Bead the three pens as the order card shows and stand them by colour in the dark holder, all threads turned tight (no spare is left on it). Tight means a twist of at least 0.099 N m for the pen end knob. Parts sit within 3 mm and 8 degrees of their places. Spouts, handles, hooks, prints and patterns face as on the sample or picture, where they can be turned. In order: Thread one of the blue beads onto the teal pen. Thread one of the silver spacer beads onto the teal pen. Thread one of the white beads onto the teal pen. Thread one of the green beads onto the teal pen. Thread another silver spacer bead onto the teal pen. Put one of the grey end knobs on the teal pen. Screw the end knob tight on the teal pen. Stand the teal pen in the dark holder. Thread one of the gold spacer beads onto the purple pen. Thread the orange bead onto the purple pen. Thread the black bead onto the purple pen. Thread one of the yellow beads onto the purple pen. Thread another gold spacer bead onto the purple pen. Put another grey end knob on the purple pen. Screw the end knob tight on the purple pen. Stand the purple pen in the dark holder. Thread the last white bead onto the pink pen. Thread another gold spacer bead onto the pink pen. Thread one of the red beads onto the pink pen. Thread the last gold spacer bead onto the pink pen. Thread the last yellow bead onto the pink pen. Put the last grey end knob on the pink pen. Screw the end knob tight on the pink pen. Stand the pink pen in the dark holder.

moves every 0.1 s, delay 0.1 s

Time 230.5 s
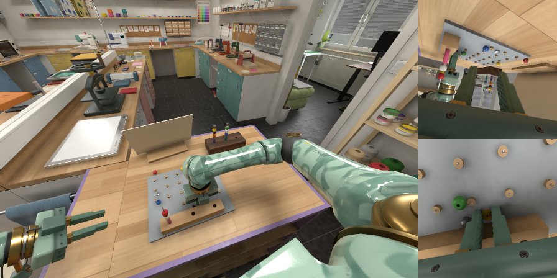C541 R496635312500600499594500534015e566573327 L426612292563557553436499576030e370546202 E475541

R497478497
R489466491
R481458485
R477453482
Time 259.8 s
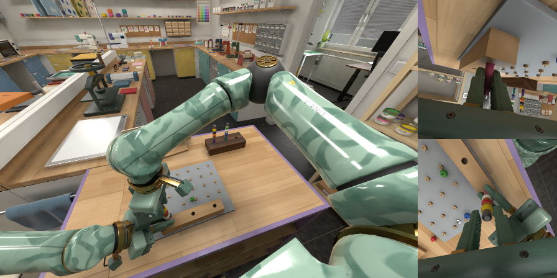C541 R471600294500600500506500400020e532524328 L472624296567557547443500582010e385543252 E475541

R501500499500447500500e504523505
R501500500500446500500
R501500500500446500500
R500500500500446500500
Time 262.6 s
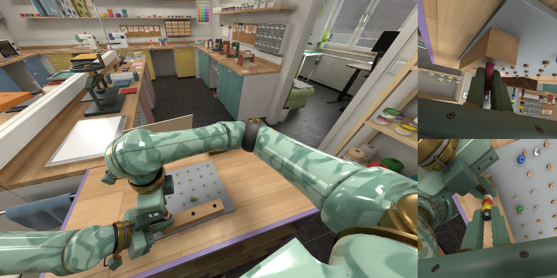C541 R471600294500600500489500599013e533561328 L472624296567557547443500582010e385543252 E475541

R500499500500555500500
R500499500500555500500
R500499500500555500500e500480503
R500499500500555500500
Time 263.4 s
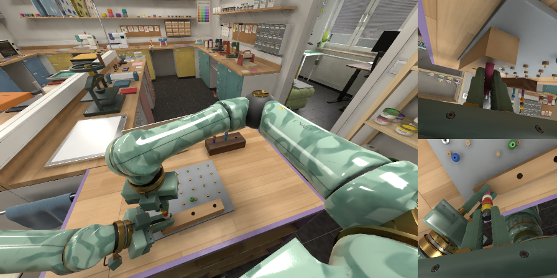C541 R471600294500600500600500503013e533543330 L472624296567558547443500582010e386542252 E475541

R500499499499555500500
R501498500499555500500
R500498500500554500500
R500498499500554500500
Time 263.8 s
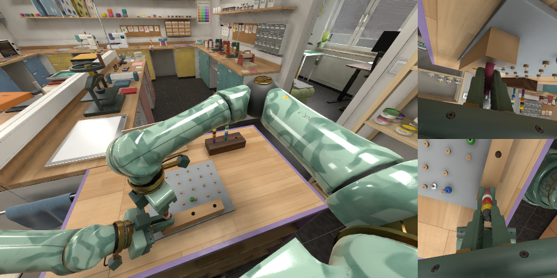C541 R471600294500600500569500428013e533535330 L472624296567558547443500582010e386542252 E475541

R500498499499555500500
R501498499499555500500
R501498499499555500500e498480495
R500498499499555500500
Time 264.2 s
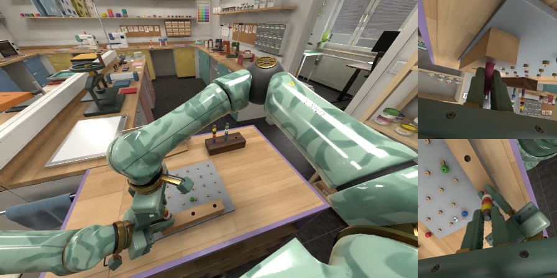C541 R471600294500600500494500400012e531525328 L472624296567557547443499582010e386542252 E475541

R500498499499554500500
R500498498499554500500
R500498498499555500500
R500498498499555500500
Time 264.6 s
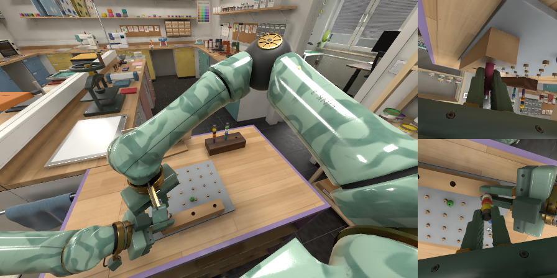C541 R471600294500600500423500437012e529516325 L472623296567557547443499582010e385542252 E475541

R500498498499555500500e495480489
R500498498499554501500
R500498498499555501500
R500498498499551500500
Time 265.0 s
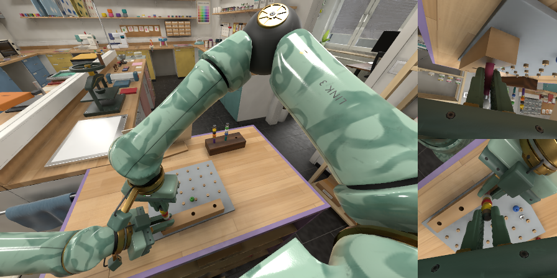C541 R471600294500600500401500514012e527507319 L472624296567557547443499582010e385543251 E475541

R499498498500533500500
hold
hold
hold
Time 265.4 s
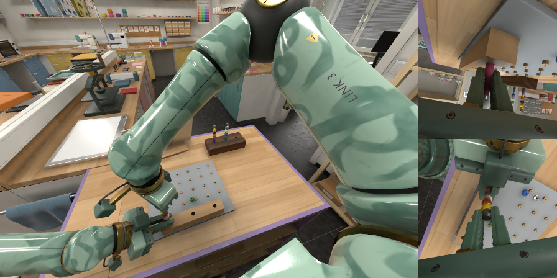C541 R471600294501600501414500551012e524501315 L472624296567556548443499582010e385543251 E475541

R500498498499499501510
R499498498499499501508
hold
hold
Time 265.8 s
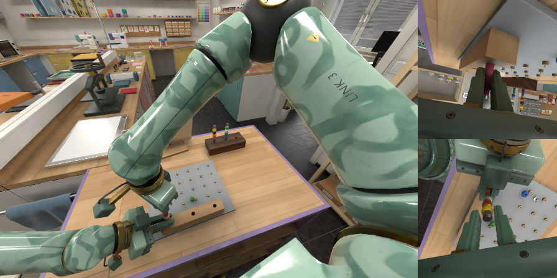C541 R471600294500600500414500551020e524501315 L472624296567557547443500582010e385543252 E475541

R501500500500488500500
R501500500500466500500
R501500500501450500500
R500500500501446500500
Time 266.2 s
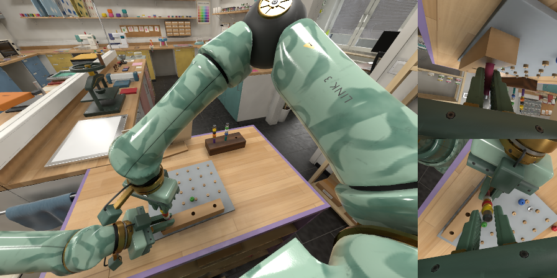C541 R471600294500600500402500520020e526504317 L472624296567557547443500582010e386543252 E475541

R500500500501445500500
R500500500500445500500
R501500500500446500500
R500500500501446500500
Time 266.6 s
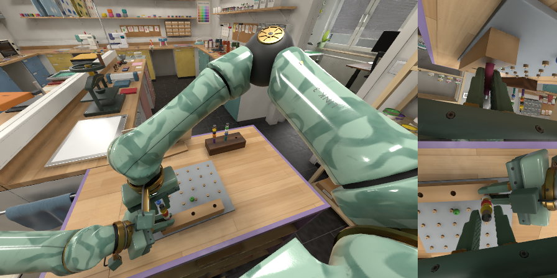C541 R471600294500600500419500441020e529513323 L472624296567557547443500582010e385543252 E475541

R500500499501445500500
R500500500500445500500e506523509
R501500500500445500500
R501500500501446500500
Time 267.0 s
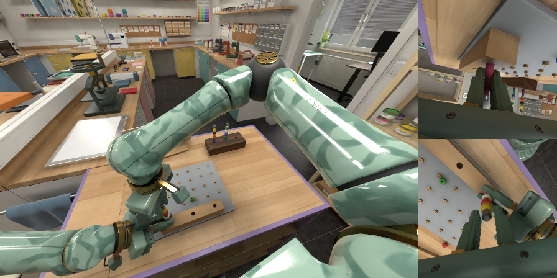C541 R471600294500600500488500401020e531523328 L472624296567557547443500582010e386543252 E475541

R500500499501445500500
R500500499500445500500e504522505
R501500500500446500500
R501500500501445500500
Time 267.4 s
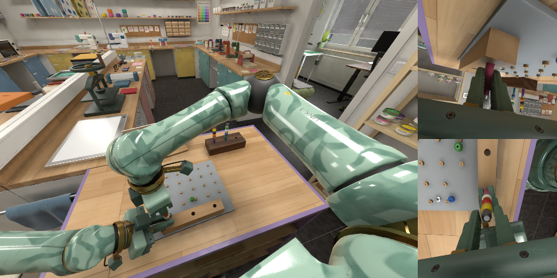C541 R471600294500600499564500423020e533532330 L472624296567557547443500582010e386543252 E475541

R500499500501445500500e501522502
R500500500500446500500
R501500500500446500500
R500500500501445500500
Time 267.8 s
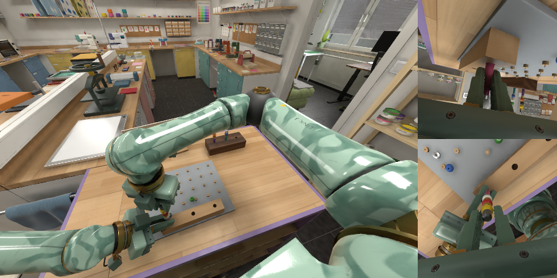C541 R471599294500600499600500495020e533541330 L472624296567557547443500582010e386542252 E475541

R500500499501445500500
R500500499500445500500e500523498
R501500500500446500500
R501500500500445500500
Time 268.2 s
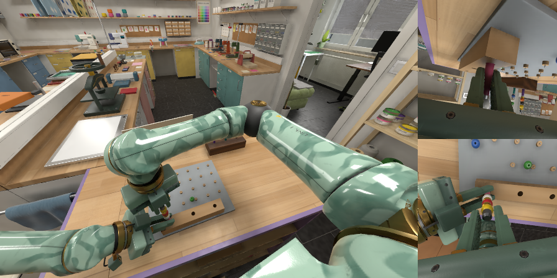C541 R471599294501600500572500570020e533549330 L472624296567557547443500582010e386543252 E475541

R501500499500445500500
R500500499500445501500e499522495
R500500500500445501500
R501501500500445500500
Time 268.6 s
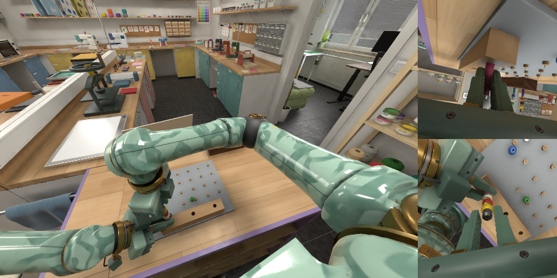C541 R471599294500600500497500600020e533558328 L472624296567557547443500582010e386542252 E475541

R501500500500458500500e498516494
R500500500500480500500
hold
hold
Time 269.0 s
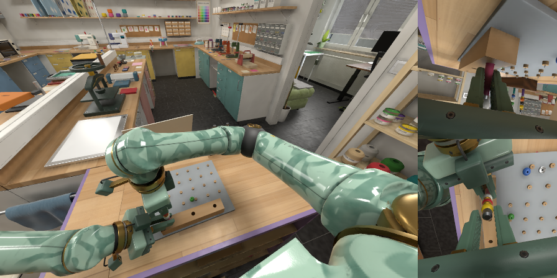C541 R471600294500600500450500586020e533565326 L472624296567557547443500582010e385543252 E475541

R500499499501501500479
hold
R500500500500500500500
hold
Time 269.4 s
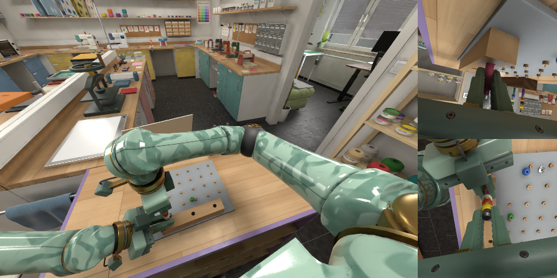C541 R471600294500600501450500587013e532564326 L472624296567557547443499582010e385543252 E475541

R501500500500513500500
R500500499500535500500
R500499499500549500500
R500499500500554500500e502481505
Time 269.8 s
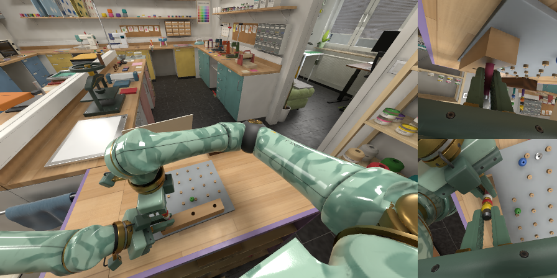C541 R471600294500600500481500598013e533562327 L472624296567557547443500582010e385542252 E475541

R500499500500555500500
R500499500500555500500
R500499500500555500500e501480504
R500499500500555500500
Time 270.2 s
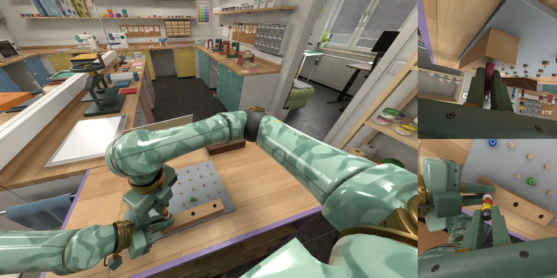C541 R471600294500600500560500580013e533553329 L472624296567557547443500582010e385543252 E475541

R500499500500554500500
R500499500500555500500
R500499500500555500500e500481501
R500499500500555500500
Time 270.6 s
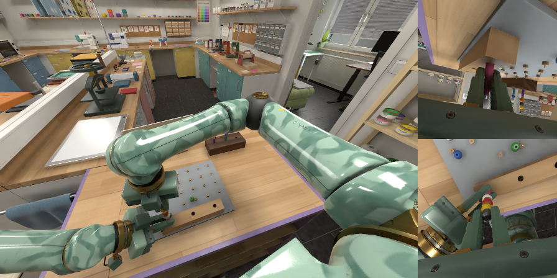C541 R471600294500600500600500510013e533544330 L472624296567558547443500582010e386542252 E475541

R500499500500554500500
R500498499499555500500
R500498499499555500500
R500498499500556500500e497482497
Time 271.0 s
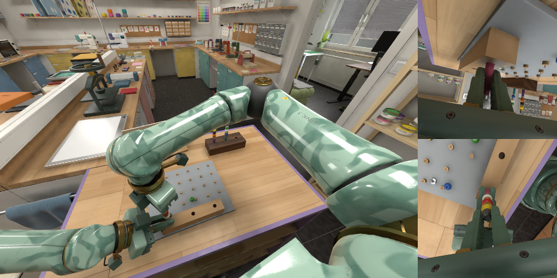C541 R471600294500600500575500434013e533535330 L472624296567558547443500582010e386542252 E475541

R501498499500555500500
R501498499499555500500
R501498499499554500500
R500498499499554500500
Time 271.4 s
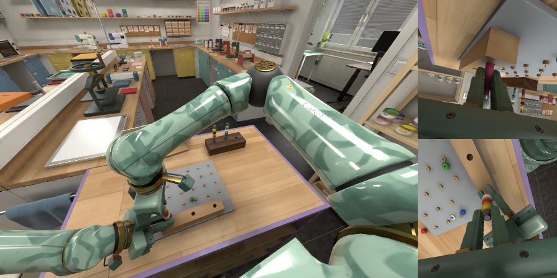C541 R471600294500600500502500400013e532527329 L472624296567558547443499582010e386542252 E475541

R500498499499555500500
R500498499499555500500
R500498498499555500500
R500498498499555500500
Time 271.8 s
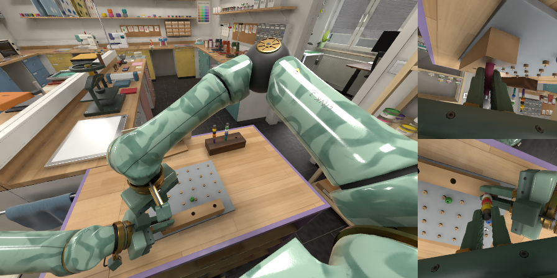C541 R471600294500600501428501431013e530517325 L472624296567557547443499582010e386542252 E475541

R500498498499555501500
R500498498499554501500
R500498498499554500500
R499498497499555500500
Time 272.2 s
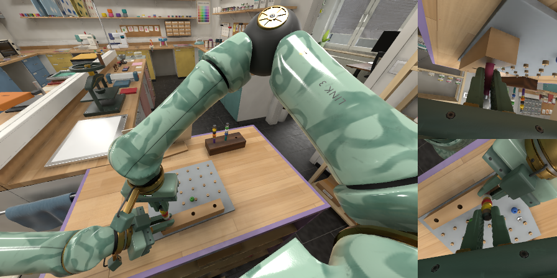C541 R471600294500600501400500507013e527507320 L472624296567557547443499582010e385543252 E475541

R499498498499542501500
R499498498500521501500
hold
hold
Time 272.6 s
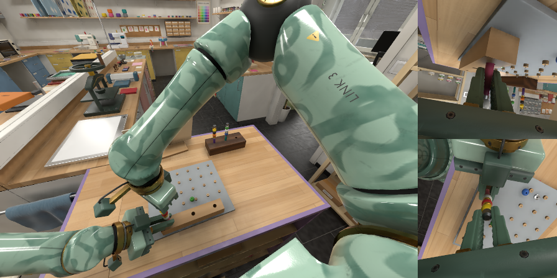C541 R471600294501600501415500553013e524500314 L472624296567556548443499582010e385543251 E475541

R499498498499499501510
R499498498499499501508
hold
R501500500
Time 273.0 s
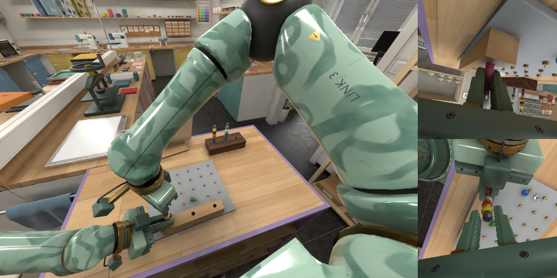C541 R471600294500600500415500553021e524500314 L472624296567557547443500582010e385543252 E475541

R501500500500496500500
R500500500500477500500
R500500500500456500500
R501500500501447500500
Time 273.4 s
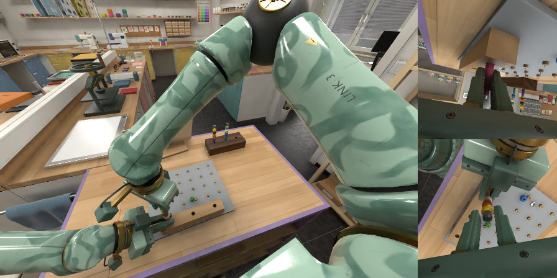C541 R471600294500600500405500532021e525502316 L472624296567557547443500582010e386543252 E475541

R501500500501446500500
R500500500501446500500
R500500500500445500500
R501500500500445500500
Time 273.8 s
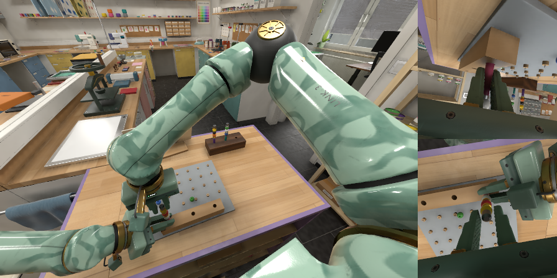C541 R471600294500600500412500452021e528511322 L472624296567557547443500582010e386543252 E475541

R501500500501445500500
R501500500501445500500e505524509
R500500500500446500500
R500500500500445500500
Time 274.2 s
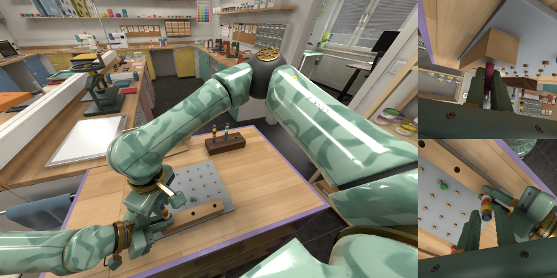C541 R471600294500600500476500403021e531521327 L472624296567557547443500582010e385543252 E475541

R500500500501445500500
R501500500501445500500
R501500499500446500500
R500500500500445500500e502523503
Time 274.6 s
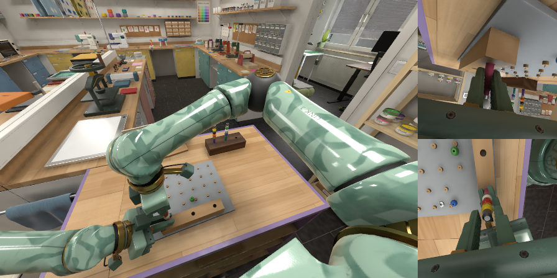C541 R471600294500600500555500417021e532530329 L472624296567557547443500582010e386543252 E475541

R500500500501445500500
R501500500501446500500
R501500499500446500500
R500500499500445500500
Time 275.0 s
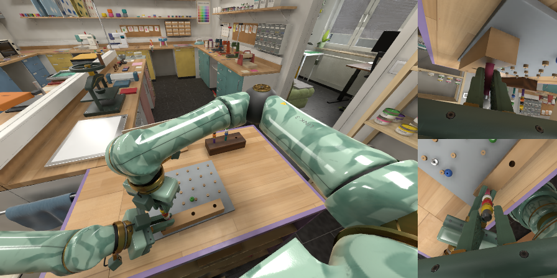C541 R471600294500600500599500484021e533539330 L472624296567557547443500582010e386543252 E475541

R500500500500445501500e501523499
R500500500500445501500
R501500500501445500500
R501500500501445500500e499521497
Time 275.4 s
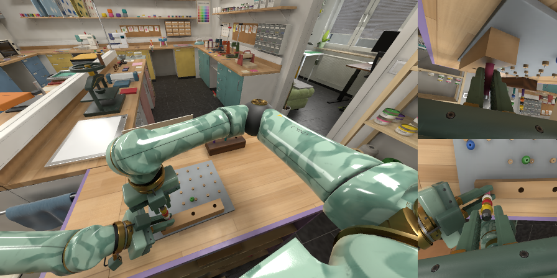C541 R471600294500600499579500561021e534549330 L472624296567557547443500582010e385543252 E475541

R500500500500445500500
R500500499500445500500
R500500499500445501500e499521495
R501500500500445501500
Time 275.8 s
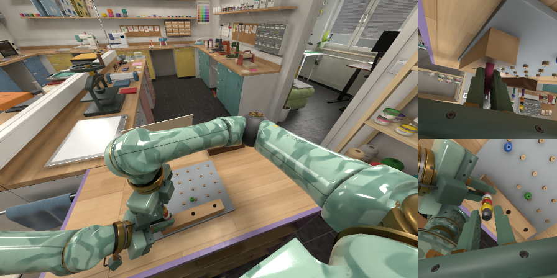C541 R471600294500600500508500600021e533557329 L472624296567557547443500582010e385543252 E475541

R501500500500449500500
R500500500501469500500e498512495
R500500499501488500500
R500500499500498500500
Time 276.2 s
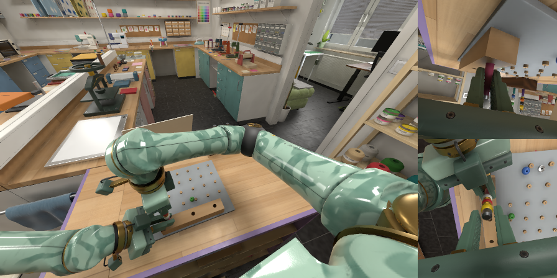C541 R471600294500600500451500587021e533564326 L472624296567557547443500582010e386543252 E475541

R500500500500500500479
hold
hold
hold
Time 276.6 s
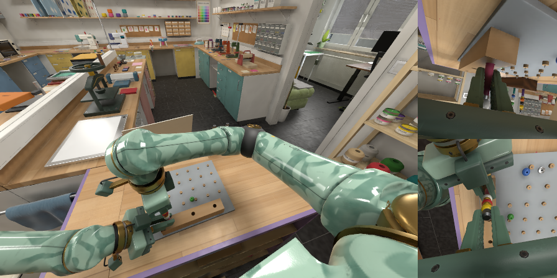C541 R471600294500600500450500587012e532565326 L472624296567557547443500582010e385543252 E475541

R501499499500504500500
R501499499500524500500
R500499500500544500500
R500499500500553500500e501481506
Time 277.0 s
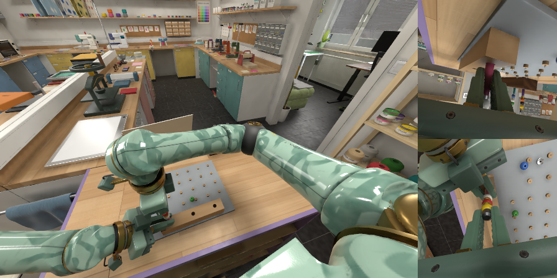C541 R471600294500600500472500596012e533563327 L472624296567557547443499582010e386543252 E475541

R500499500500555500500
R500499500500555500500
R500499500499555500500
R500498500499555500500e501481503
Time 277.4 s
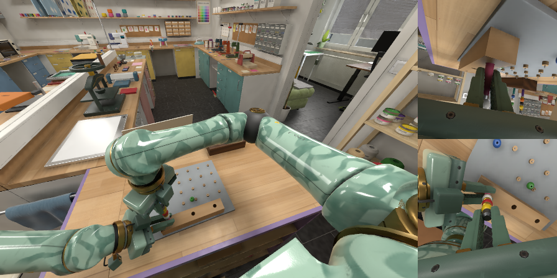C541 R471600294500600500552500586012e533554329 L472624296567557547443500582010e386542252 E475541

R500498500500555500500
R500498499500555500500
R500498499500554500500
R500498500500555500500e499481500
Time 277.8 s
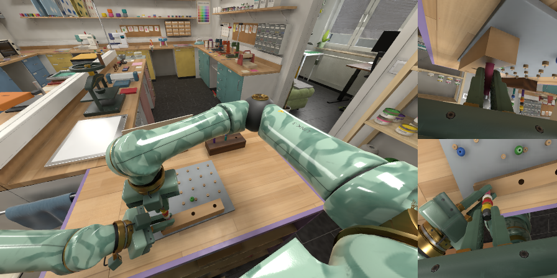C541 R471600294500600500598500520012e533545330 L472624296567558547443500582010e386542252 E475541

R500498500499556500500
R500498500499555500500
R500498500500555500500
R500498499500555500500
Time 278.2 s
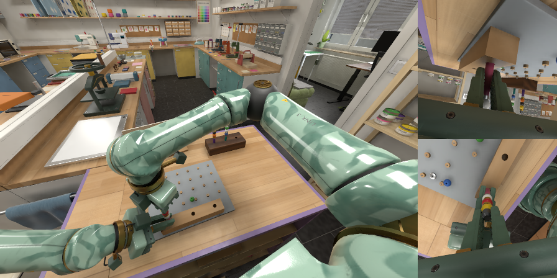C541 R471600294500600500581500441012e533537330 L472624296567558547443500582010e386542252 E475541

R501498499499555500500
R501498499499554500500
R501498499499555499500e498481496
R501498499499555499500
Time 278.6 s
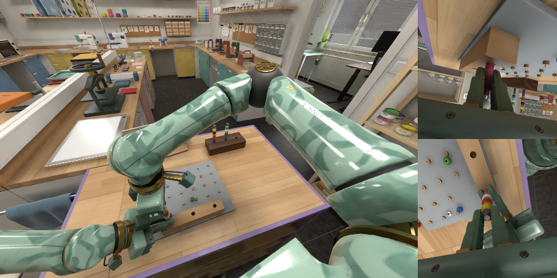C541 R471600294499600500512500401012e532527329 L472624296567558547443499582010e386542252 E475541

R500498499499555500500
R500498499499555500500
R500498498499555500500
R500498498499556500500
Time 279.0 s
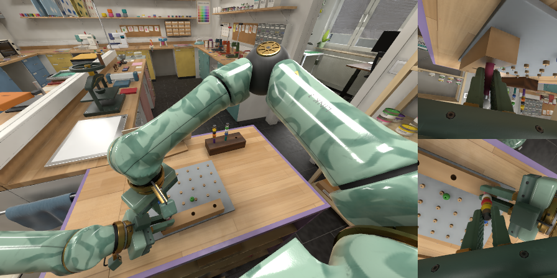C541 R471600294500600500435500424012e530519326 L472624296567557547443499582010e385543252 E475541

R500498498499556500500
R500498498499555500500
R500498498499556500500
R500498499500556500500
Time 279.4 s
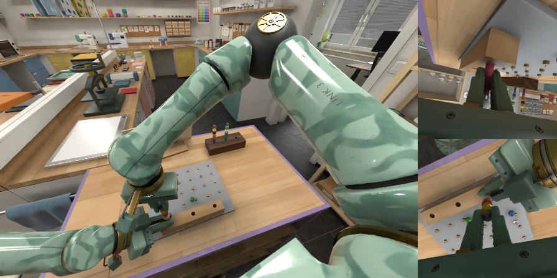C541 R471600294500600500400500496013e527509321 L472624296568557547443499582010e385543251 E475541

R499498500500552501500
R500498500500532501500
R500498500500512500500
hold
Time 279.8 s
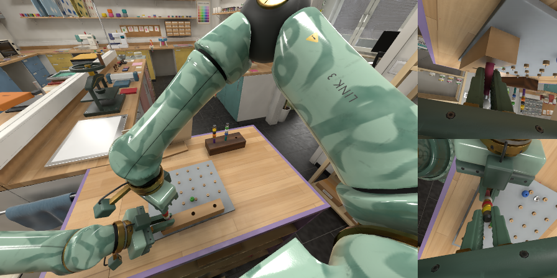C541 R471600294500600500415500552013e524501315 L472624296568557547443499582010e385543252 E475541

R500499500500501500500
hold
L500501500500499500520
hold
hold
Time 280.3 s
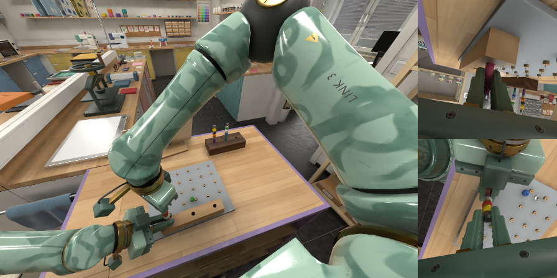C541 R471600294500600500415500553013e524501314 L472624296568557547443500582012e385543252 E475541

hold
L500498499
L495494495
R501498499 L487489491
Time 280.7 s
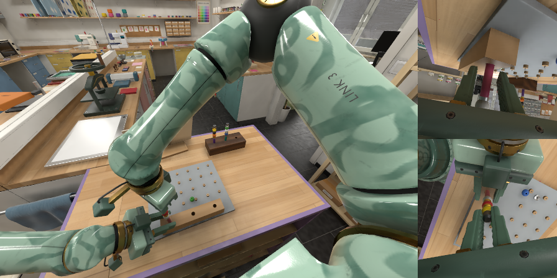C541 R471600294500600500416500554013e524501314 L472624296567557547443500582030e385543252 E475541

R500492499 L477483487
R500485499 L468479484
R500476499 L461482488500499500500
R502472501 L455486494500498500500
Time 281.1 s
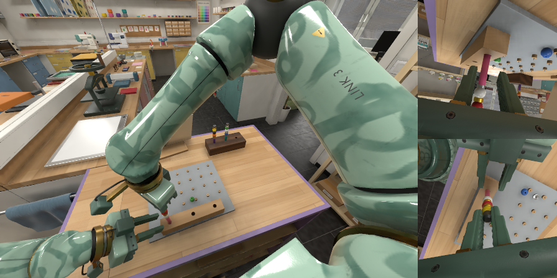C541 R471597294500600500415500553013e526499314 L462617291567557547442500582030e378538239 E475541

R506479507 L452491500500497500500
R511488516 L450494504500496500500
R519495529 L453496505500497500500
R527498540500501500500 L456497505500497500500
